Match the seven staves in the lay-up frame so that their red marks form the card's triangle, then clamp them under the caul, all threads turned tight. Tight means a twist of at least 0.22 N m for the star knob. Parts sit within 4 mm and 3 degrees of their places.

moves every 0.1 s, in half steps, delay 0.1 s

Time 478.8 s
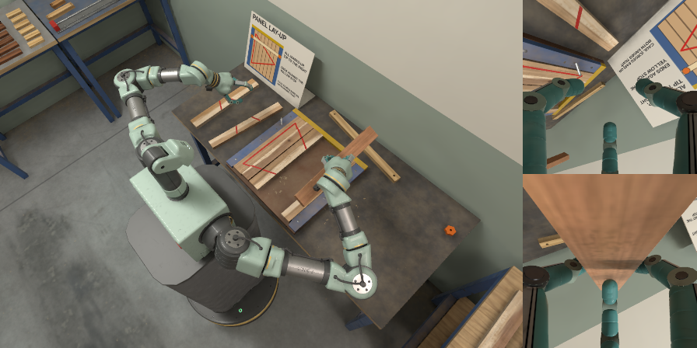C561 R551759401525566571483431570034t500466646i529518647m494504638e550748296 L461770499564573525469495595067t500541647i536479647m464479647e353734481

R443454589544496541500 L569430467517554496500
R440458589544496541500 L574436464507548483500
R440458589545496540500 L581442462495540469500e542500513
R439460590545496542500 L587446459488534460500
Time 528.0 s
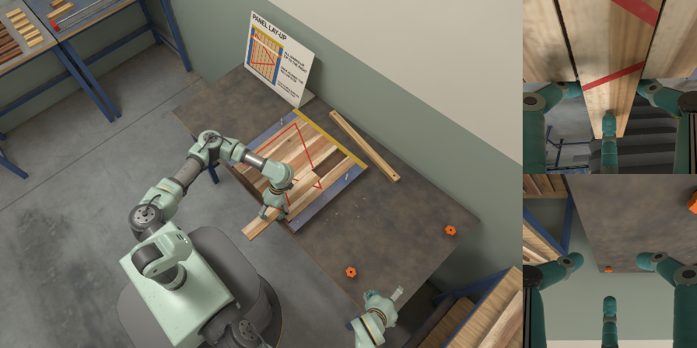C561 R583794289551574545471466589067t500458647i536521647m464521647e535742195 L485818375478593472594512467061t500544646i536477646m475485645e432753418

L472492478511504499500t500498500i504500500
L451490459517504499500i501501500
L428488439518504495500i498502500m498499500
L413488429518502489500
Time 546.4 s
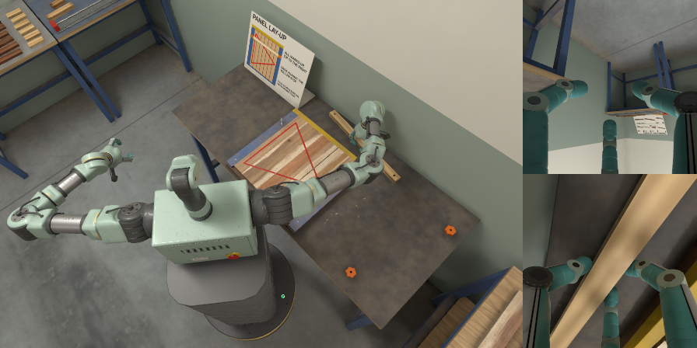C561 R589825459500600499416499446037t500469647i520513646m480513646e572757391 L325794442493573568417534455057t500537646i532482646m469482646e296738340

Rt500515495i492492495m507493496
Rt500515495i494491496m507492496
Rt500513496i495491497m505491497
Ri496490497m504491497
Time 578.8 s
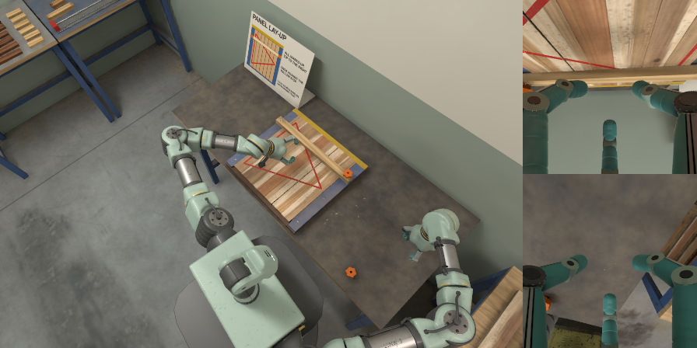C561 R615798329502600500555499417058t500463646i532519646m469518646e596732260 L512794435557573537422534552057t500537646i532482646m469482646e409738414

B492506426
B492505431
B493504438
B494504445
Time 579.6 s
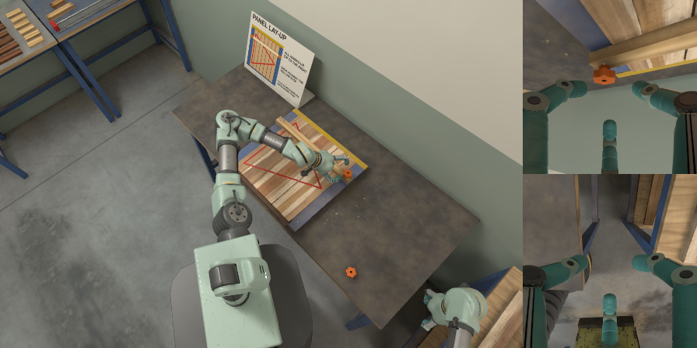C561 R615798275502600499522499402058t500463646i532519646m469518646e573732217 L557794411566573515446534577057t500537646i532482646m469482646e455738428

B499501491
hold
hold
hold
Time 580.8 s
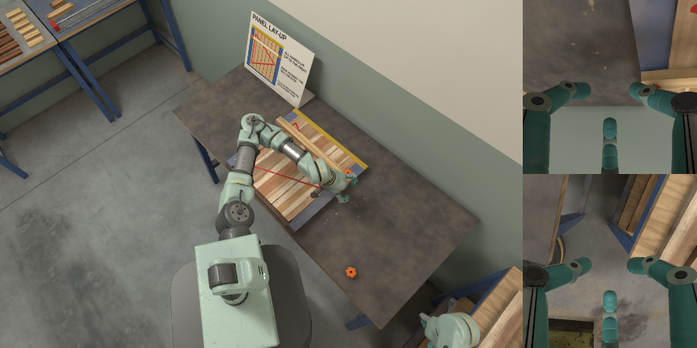C561 R612798259516599500563490423045t500468646i527515645m474515645e567734198 L560798384549586510424537554045t500532646i526485645m474485645e479746426

R478492416483402472500t500497501i503502501m496502501 L499498331468446537500e688498435
R476492416479404471500 L500496333472444537500
R478492414477406471500 L500496335474444538500
R476494414473406470500 L499502337478444539500
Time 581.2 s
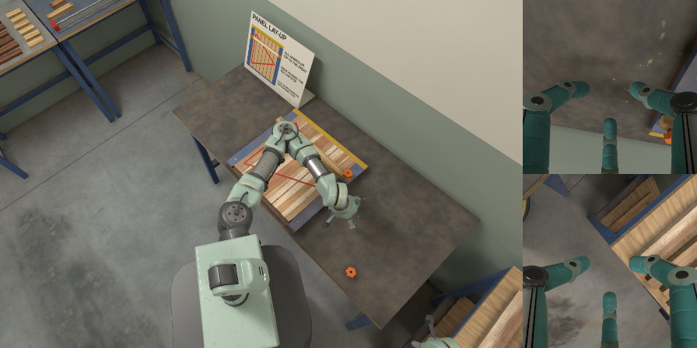C561 R610797248529596503588475460052t500466646i529517646m471517646e562737186 L560798361532595507408529528053t500534647i530483647m470483647e501745419

R478494414471408470500 L499512347481450535500
R476494414467408469500 L499528357486456530500
R478494416463410468500 L499544371489462524500
R476492416460412466500 L499558382492468521500e580538402
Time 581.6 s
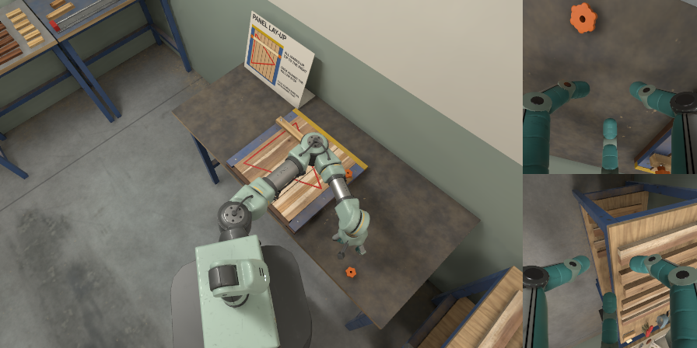C561 R607796234542591506590458511052t500466646i529517646m470517646e551740171 L560801337512599503401512500053t500534647i530483647m470483647e524741403

R476492416458414465500 L498566387492472519500
R476492414456416465500 L498568398495476517500
R475492408454420466500 L499550424496482511500
R474492401452424466500
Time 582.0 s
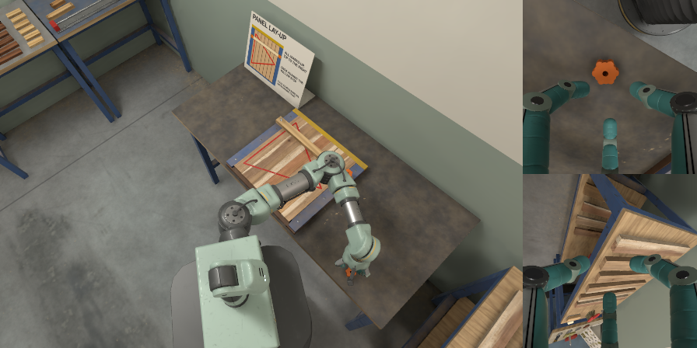C561 R604796221555583509565451559052t500466646i529517646m470517646e537741158 L560811320501600501401501484053t500534647i530483647m470483647e536747387

R471492397452428466500
R473492399453434468500
R478492426466452477500
R486494457
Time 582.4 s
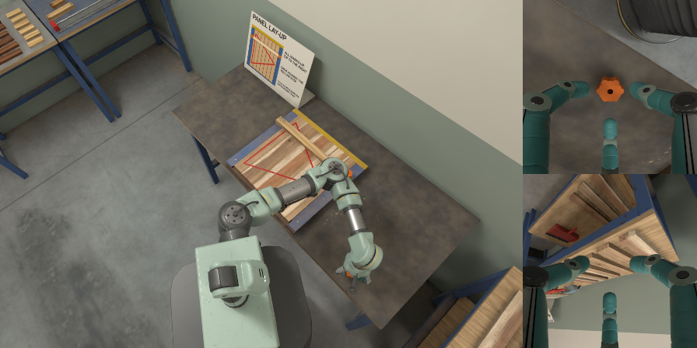C561 R601795205565575512528462588052t500466646i529517646m470517646e519739147 L560814316499600500402500481053t500534647i530483647m470483647e539750383

hold
hold
hold
hold
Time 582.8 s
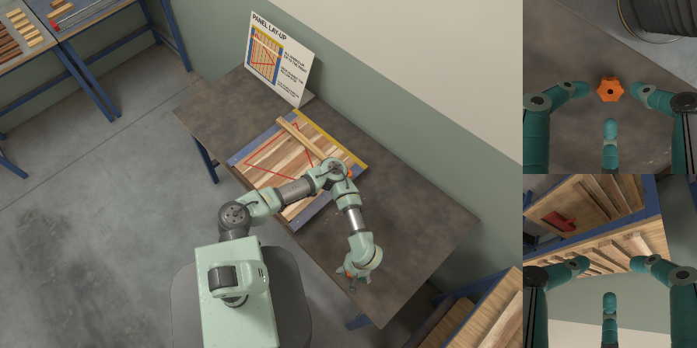C561 R600794201567573513520466592052t500466646i529517646m470517646e512737144 L560814316499600500402499481053t500534647i530483647m470483647e539750383

hold
hold
R497496504
hold
R499498506
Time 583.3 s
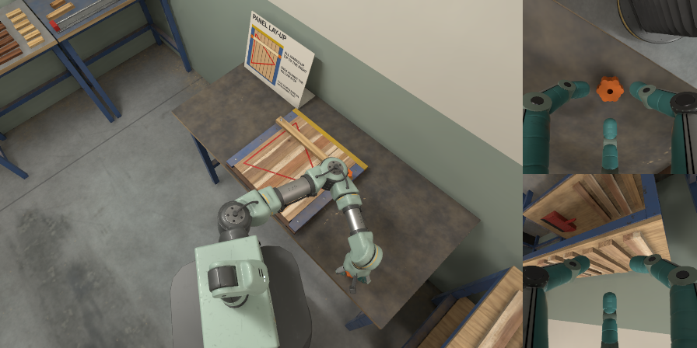C561 R600794201567573513520466592052t500466646i529517646m470517646e512737144 L560814316500600500402500482053t500534647i530483647m470483647e539750383

hold
R497496504
hold
hold
hold
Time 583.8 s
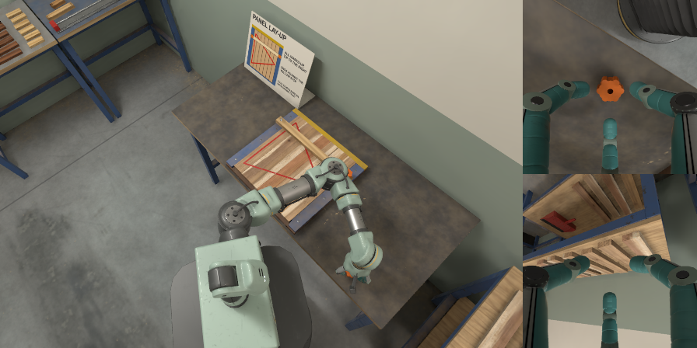C561 R600794202567573513520466592052t500466646i529517646m470517646e512737144 L560814316500600500402500482053t500534647i530483647m470483647e539750383

L498512502500502498500
L498528502
L498538502
L498536502
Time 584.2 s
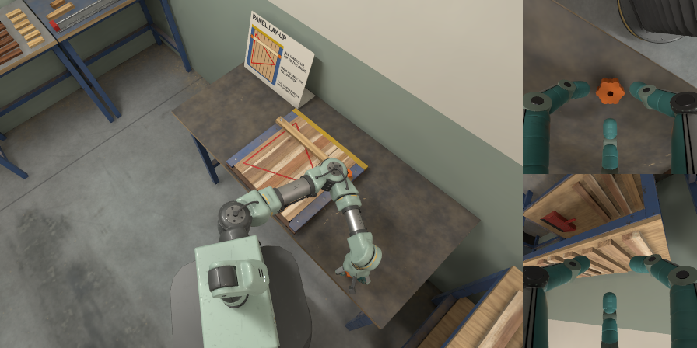C561 R600794202567573513520466592052t500466646i529517646m470517646e512737144 L560816316500600500402500482053t500534647i530483647m470483647e539751383

L498532502
L498528502
L498520502
hold
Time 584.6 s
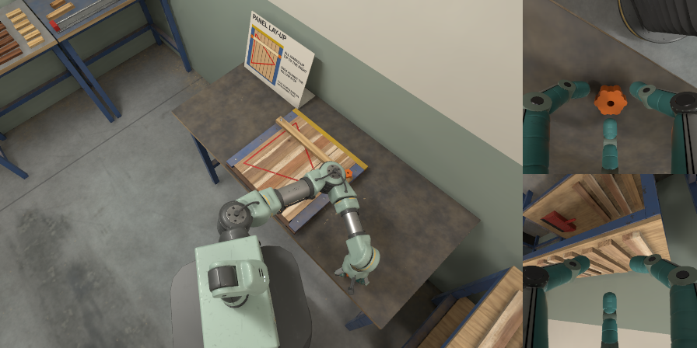C561 R600794202567573513520466592052t500466646i529517646m470517646e512737144 L560822316500600501402500482053t500534647i530483647m470483647e538755382

hold
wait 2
Lt500491500i493504500m507504500
Lt500488500i489506500m511506500
L498498502498500500500t500487500m511506500
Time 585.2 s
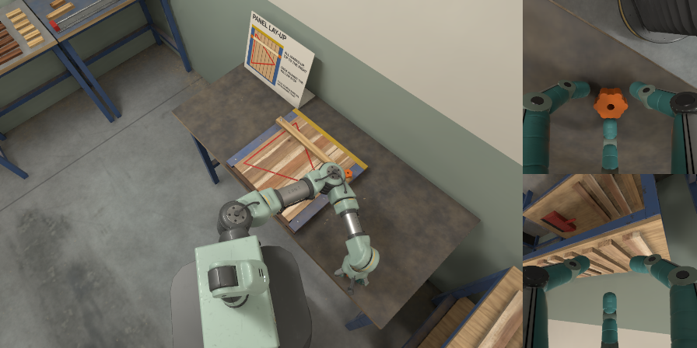C561 R600794202567573513520466592052t500466646i529517646m470517646e512737144 L560823316500600500402500482046t500530647i527484647m473484647e537756382

Lt500494500i495503500m505503500
Lt500499500i498501500m502501500
Lt500495497i494503497m506504496
Lt500490495i488507494m513508494
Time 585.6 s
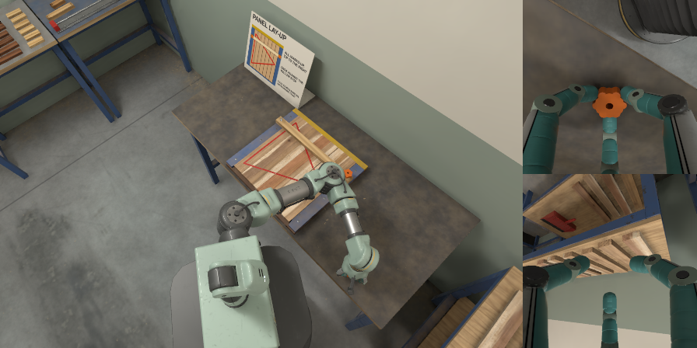C561 R600794202567573513520466592052t500466646i529517646m470517646e512737144 L560823316500600500402500482031t500523647i521488647m479488647e537757383

Lt500486494i483510491m517510491
Lm516510492
Lt500490496i489506495m512508494
hold
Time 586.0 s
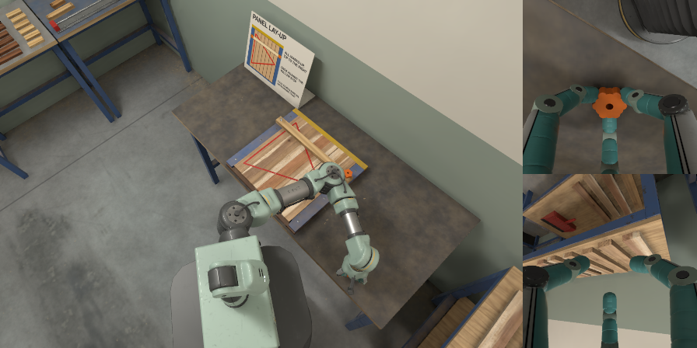C561 R600794202567573513520466592052t500466646i529517646m470517646e512737144 L560823316500600500402500482027t500521646i519489646m481488646e537757383

hold
L498492502e500502498
L498480502e502494498
L498462502e506478499
L498442502e510460500
L498422502e512444502
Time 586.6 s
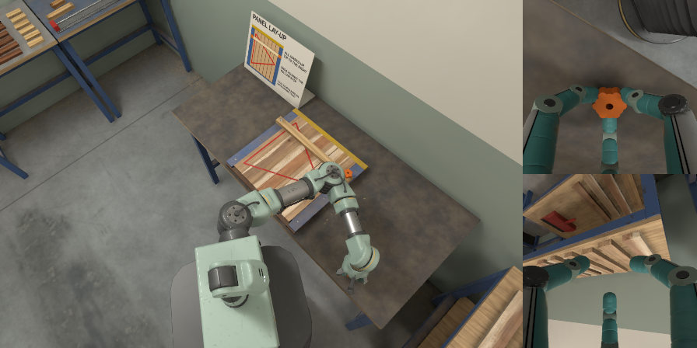C561 R600794202567573513520466592052t500466646i529517646m470517646e512737144 L560820316500600500402500482027t500521646i519489646m481489646e538754383

L498406502
L498394502
L498388502
L498402502
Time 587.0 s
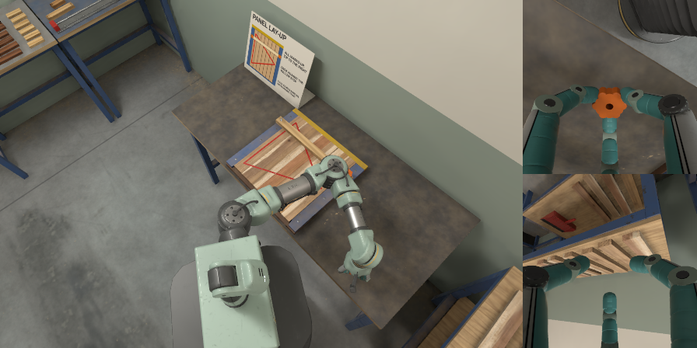C561 R600794202567573513520466592052t500466646i529517646m470517646e513737144 L560808316501600500402500482027t500521646i519489646m481489646e539746384

L496434501
hold
Lm511509494
hold
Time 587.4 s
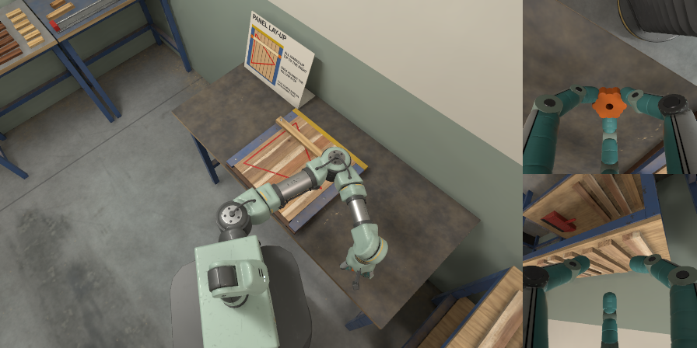C561 R600794202567573513520466592052t500466646i529517646m470517646e513737144 L560796316500600500402500482027t500521646i519489646m481489646e540735384

hold
hold
B500507507
B500518520
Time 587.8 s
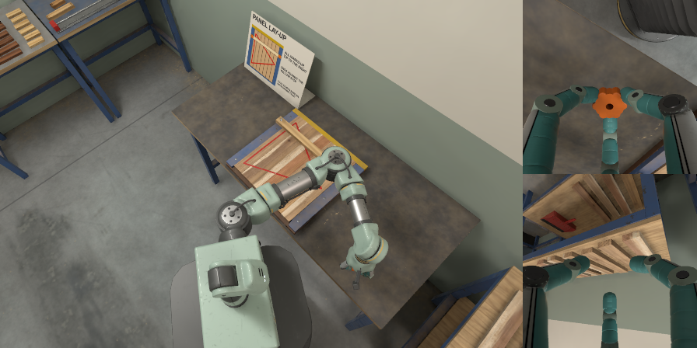C561 R600794202567573513520466592052t500466646i529517646m470517646e513737145 L560796316500600500402500482027t500521646i519489646m481489646e539735385

B499532536
B499544550
B498554562
B497562570
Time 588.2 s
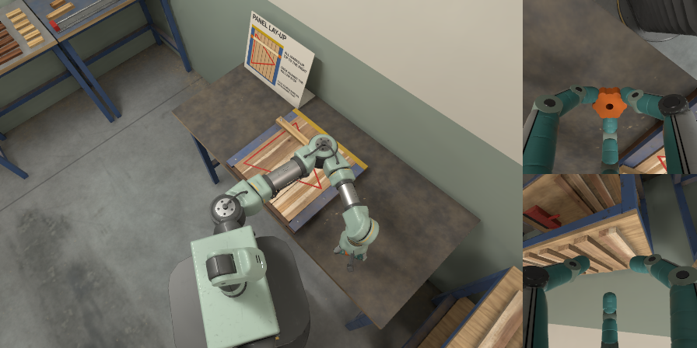C561 R604795224565573519511465593052t500466646i529517646m470517646e523737161 L554796335500600500404500474027t500521646i519489646m481489646e527735403

B496566575
R494498493 B496568577
B496566576
B497562571
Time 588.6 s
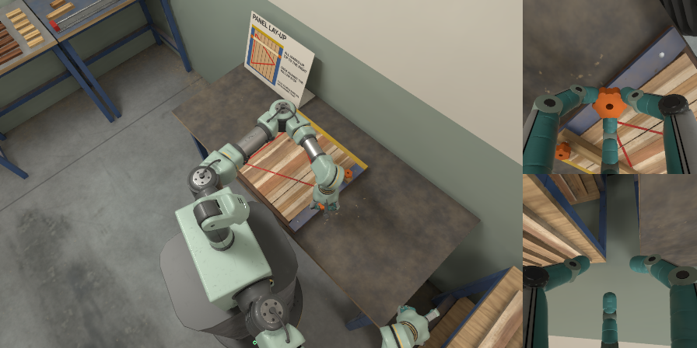C561 R605794289559573534489466593052t500466646i529517646m470517646e541737212 L530796385500600500412500452027t500521646i519489646m481489646e485734446

B498555563
B498546552
B499534539
B500521524
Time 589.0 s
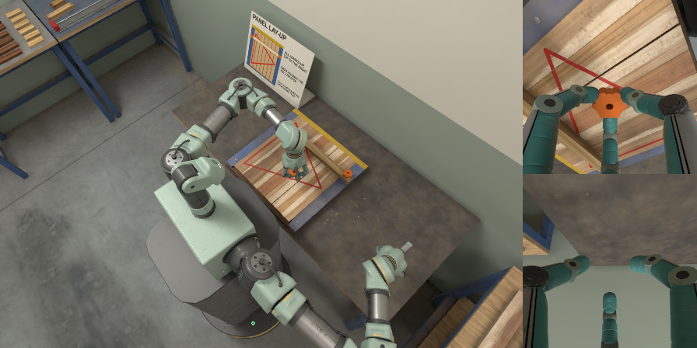C561 R596794331553574542475466591052t500466646i529517646m470517646e546737238 L508796413501600499421500439027t500521646i519489646m481489646e460734463

hold
hold
hold
hold
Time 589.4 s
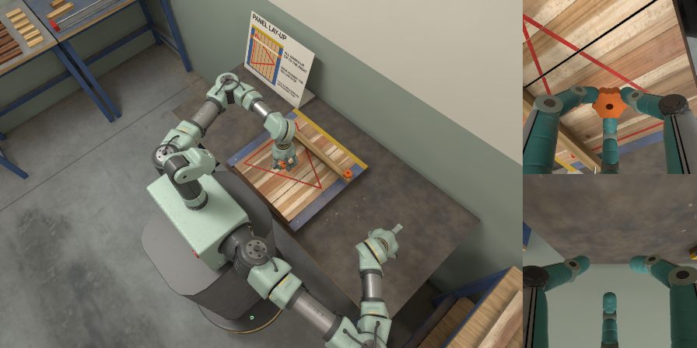C561 R593794341551573544471466590052t500466646i529517646m470517646e546737247 L501796420501600500424500435027t500521646i519489646m481489646e451734468

L493498505500500500500
hold
hold
hold
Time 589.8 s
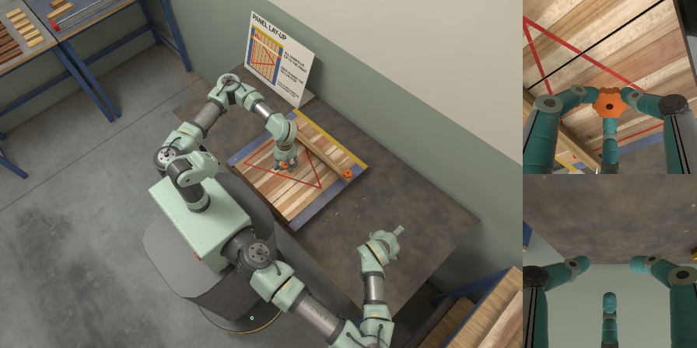C561 R594794341551573545471466589052t500466646i529517646m470517646e547737247 L502796420500600500424500436027t500521646i519489646m481489646e451735468

hold
hold
hold
hold
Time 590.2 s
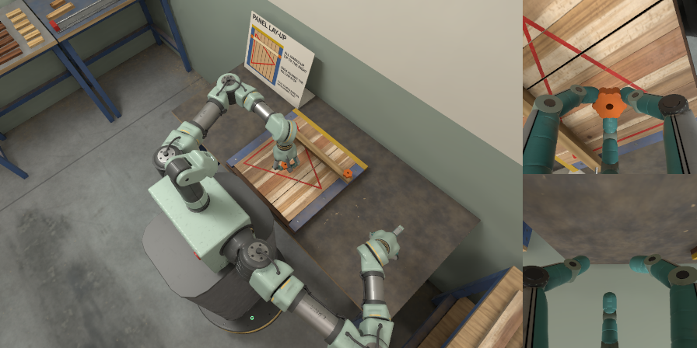C561 R594794340551573545471466589052t500466646i529517646m470517646e547737247 L502796419500600500423500436027t500521646i519489646m481489646e451734468

hold
L494496543500488500500
L493494584500476500500
L493492621500466500500
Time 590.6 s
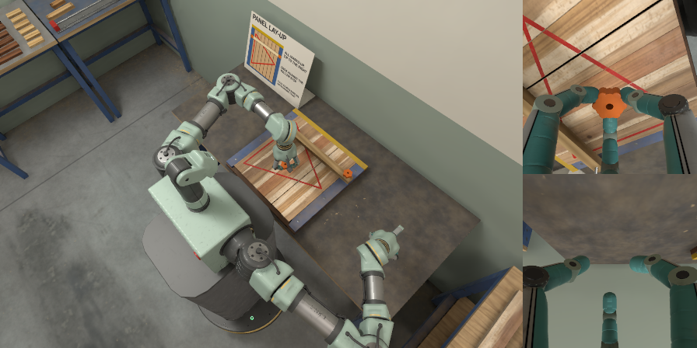C561 R594794340551573544471466589052t500466646i529517646m470517646e547737247 L502796420500600500424500435027t500521646i519489646m481489646e451734469

L491492635500464500500
L490496640500462500500e430506529
L490500640501462498500e438512523
L491504638501462498500e447516518
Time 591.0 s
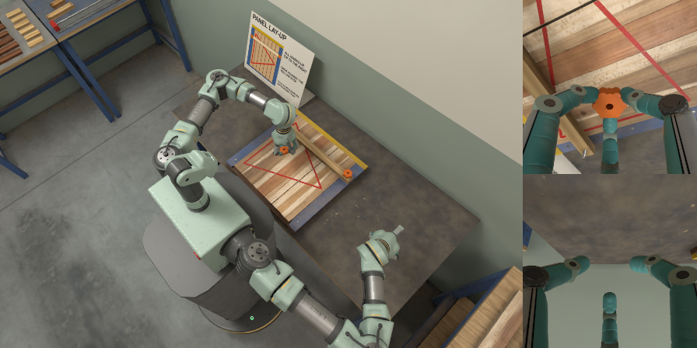C561 R594794341551573545471466589052t500466646i529517646m470517646e547737247 L501795440500600500437500422027t500521646i519489646m481489646e439734474

L491504638501462498500
L491506638500462500500
L491508638500462500500
L492510631500464500500
